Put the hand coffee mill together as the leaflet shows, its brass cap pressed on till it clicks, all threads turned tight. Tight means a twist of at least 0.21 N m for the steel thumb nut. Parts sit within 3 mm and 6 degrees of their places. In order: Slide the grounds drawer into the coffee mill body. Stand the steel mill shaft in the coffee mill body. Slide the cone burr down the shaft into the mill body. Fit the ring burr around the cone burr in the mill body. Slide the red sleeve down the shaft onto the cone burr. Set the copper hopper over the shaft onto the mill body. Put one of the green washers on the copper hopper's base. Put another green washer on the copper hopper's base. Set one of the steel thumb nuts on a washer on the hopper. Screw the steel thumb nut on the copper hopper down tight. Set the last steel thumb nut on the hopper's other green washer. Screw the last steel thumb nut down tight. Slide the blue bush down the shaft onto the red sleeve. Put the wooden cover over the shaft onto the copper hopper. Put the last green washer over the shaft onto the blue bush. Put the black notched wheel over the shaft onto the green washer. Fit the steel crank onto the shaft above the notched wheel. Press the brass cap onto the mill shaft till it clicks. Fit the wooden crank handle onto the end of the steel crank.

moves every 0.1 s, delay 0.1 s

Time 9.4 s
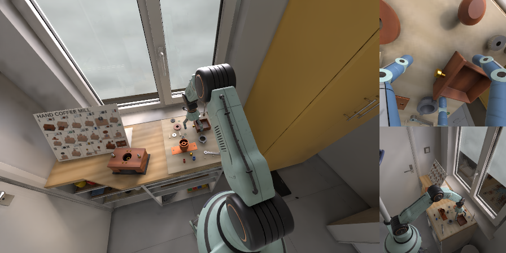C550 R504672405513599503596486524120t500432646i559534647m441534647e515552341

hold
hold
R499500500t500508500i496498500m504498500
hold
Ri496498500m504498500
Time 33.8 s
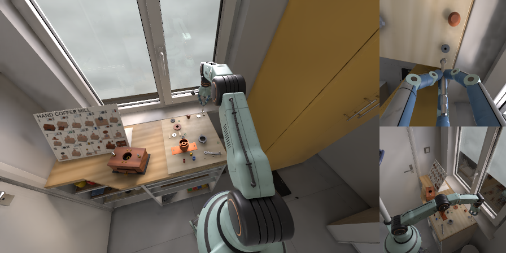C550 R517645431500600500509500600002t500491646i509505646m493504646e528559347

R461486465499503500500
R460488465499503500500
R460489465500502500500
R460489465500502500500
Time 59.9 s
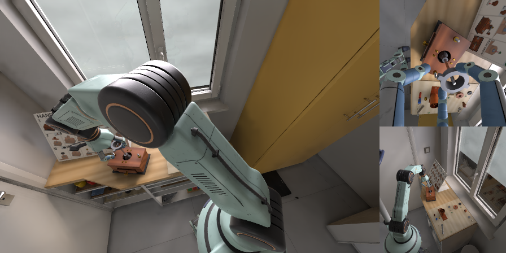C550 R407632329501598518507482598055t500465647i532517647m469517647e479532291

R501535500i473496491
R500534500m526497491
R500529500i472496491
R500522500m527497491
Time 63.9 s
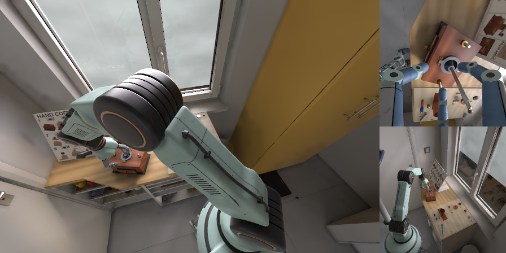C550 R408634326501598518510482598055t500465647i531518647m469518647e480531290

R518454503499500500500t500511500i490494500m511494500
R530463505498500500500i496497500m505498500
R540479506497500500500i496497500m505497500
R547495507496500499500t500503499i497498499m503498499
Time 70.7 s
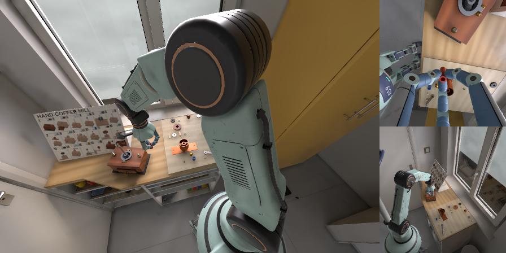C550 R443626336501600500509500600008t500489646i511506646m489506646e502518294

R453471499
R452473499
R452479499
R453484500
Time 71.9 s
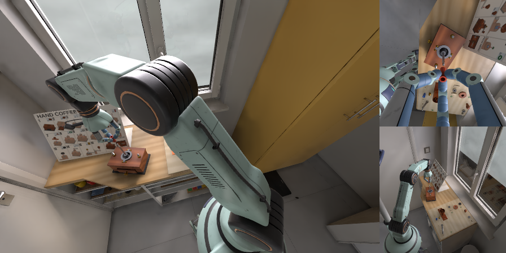C550 R408613335501600500509500600008t500489646i511506646m489506646e483532297

R499519501i490493494m512491492
R500515500501500499500
R501513500
R500514500
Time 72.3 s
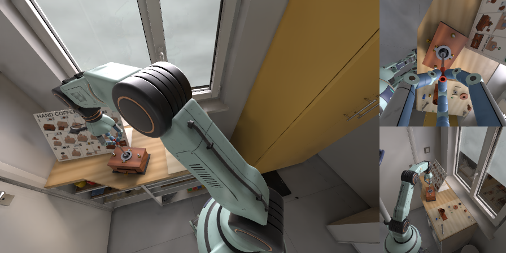C550 R408621336504600501510499599008t500488646i511506646m489506646e481534298

R499520501
R500527500
R500531500
R500530500
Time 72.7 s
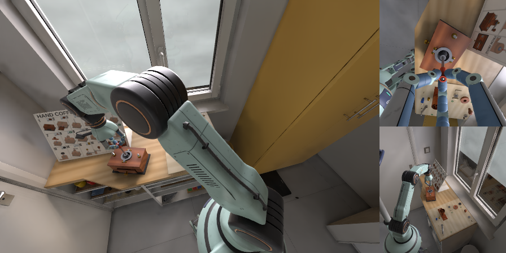C550 R408631336504600501510499599008t500488646i511506646m489506646e478537299

R500528500
R500525500
R500519500
R500512500
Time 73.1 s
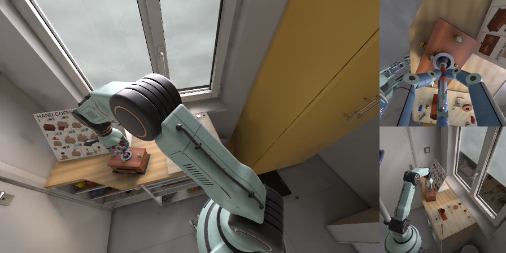C550 R408643336504600501510499599008t500488646i511506646m489506646e475541301

R500506500
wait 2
Rt500508496i492495496m510494494
Rt500503499i497498499m503498498
Rt500499500i501500500m499500500
Rt500497500i503501500m497501500
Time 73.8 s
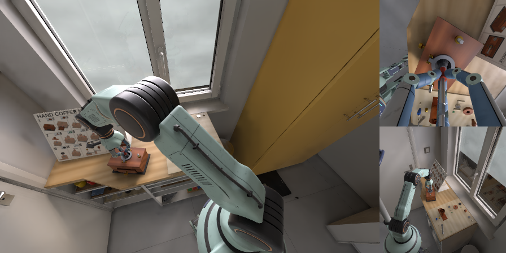C550 R408645336504600501510499599010t500488646i511506646m488506646e475542301

Rt500495500i504502500m496502500
Rt500493500i506503500m495503500
Rt500495500i503502500m497503500
hold
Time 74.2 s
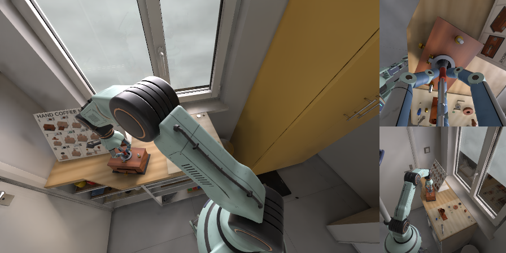C550 R408645336504600501510499599021t500481646i516509646m484509646e475542301

hold
hold
R500489500t500488500i511507500m489506500
R500476500t500476500i522513500m479512500
R501463500t500477500i521513500m479512500
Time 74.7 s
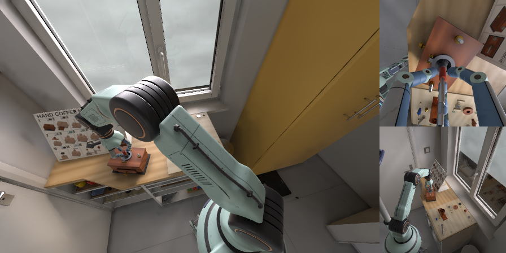C550 R408642336503600501510499599036t500473647i522512646m478513646e476540300

R502457501499499500500i514508500
R510462504499495500500
R521473507499489500500
R534486510499483500500
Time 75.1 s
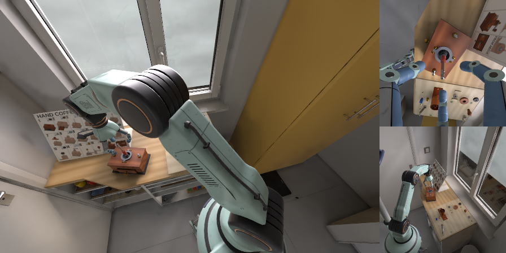C550 R411625337503600500504500600075t500454647i539523646m461523646e483532299

R544496514499478500500
R548505515499476500500
R548510515499476500500
R547514515499476500500
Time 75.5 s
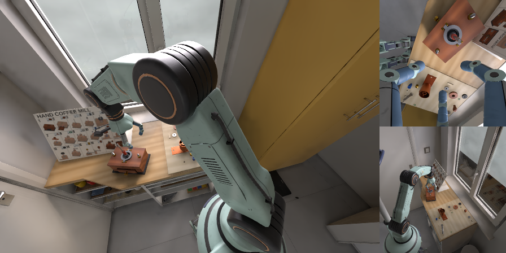C550 R430625343502600500472500596076t500454647i539523646m460523646e495524299

R547517515499476500500
R546519515499476500500
R545519515500476500500
R544520514500477500500
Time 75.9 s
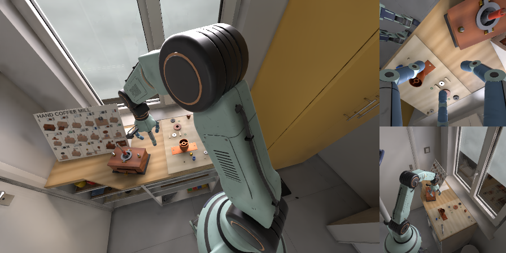C550 R451633349502600500439501579076t500454647i539523646m460523646e504521301

R545522514500477501500
R545524514500478501500
R544524513500478500500
R542525513500478500500
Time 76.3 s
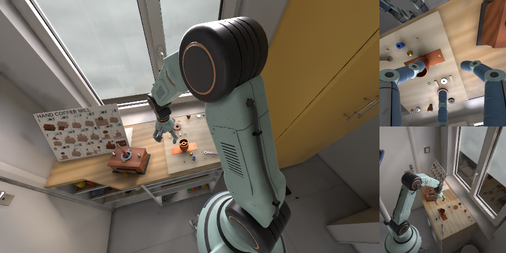C550 R470642356500600500416500554076t500454647i539523646m460523646e510521306

R537524512500481500500
R528521509500486500500
R519517506500490500500
R509509503
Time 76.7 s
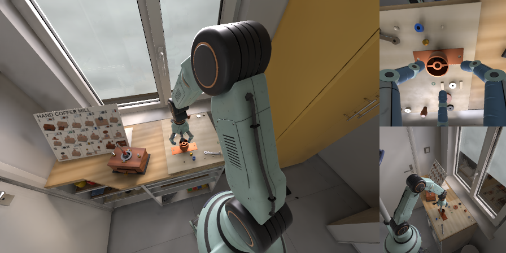C550 R485652360499600500405500531076t500454647i539523646m460523646e513523312

hold
hold
hold
R500509500500499500500
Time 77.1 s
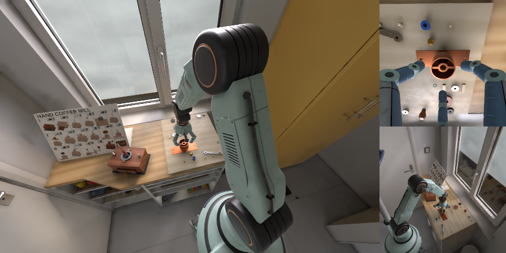C550 R486654361500600500404500529076t500454647i539523646m460523646e513524313

R500518500
R500522500
R500522500
R500517499
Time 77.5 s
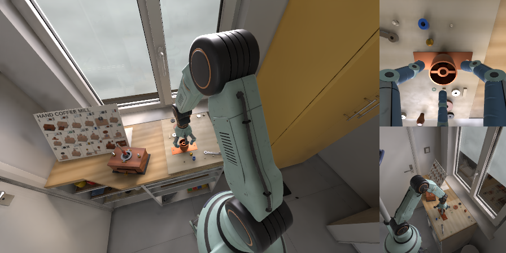C550 R486661361500600500404500528076t500454647i540523646m460523646e510528318

R500512499
R500506500
hold
hold
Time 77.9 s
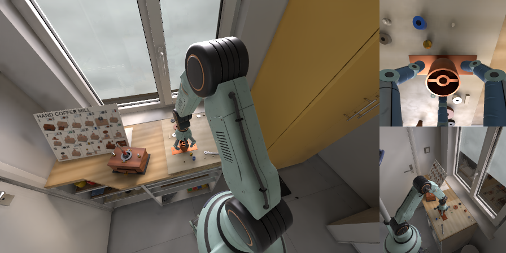C550 R486666361500600500404500528076t500454647i540523646m460523646e509530320

hold
Rt500505500i496498500m504498500
hold
Rt500505500i496498500m504498500
Rt500505500i496498500m504498500
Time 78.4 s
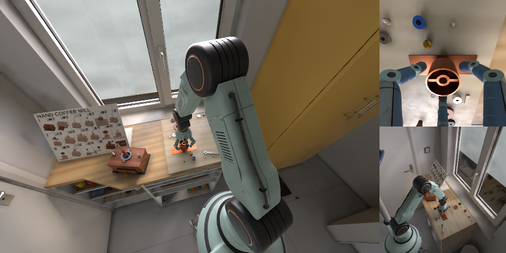C550 R486666361500600500404500528068t500459647i536521646m463521646e509530320

Rt500505500i496498500m504498500
Rt500505500i496498500m504498500
Rt500505500i496498500m504497500
Rt500505500i496498500m504497500
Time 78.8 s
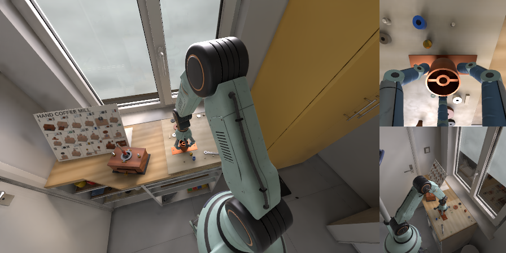C550 R486666361500600500404500528057t500465647i532519646m468519646e509530320

Rt500500499i496498500m504498500
R500500500t500503499i497498499
Rt500510497i489493497m511494497
Rt500517495i482489493m518489493
Rt500518494i479488492m521488491
Rm520488492
Ri480488492
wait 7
R499487500
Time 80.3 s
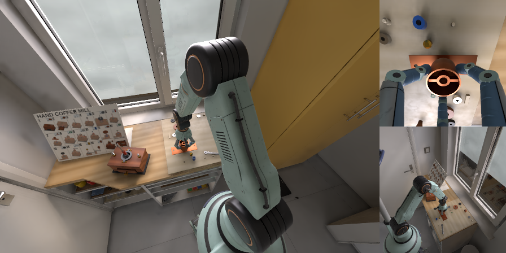C550 R487666361500600500404500528052t500467646i530518646m470517646e509530320

R497474499
R491462497
R484457494500502499500
R477455493500503499500
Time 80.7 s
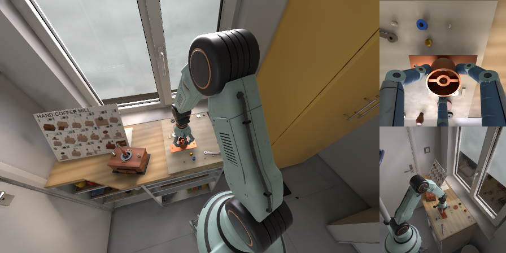C550 R484653360500600500404500528052t500467646i530518646m470517646e512522310

R472458492500503500500
R469462490500503500500
R466464490500504500500
R464467489499504500500
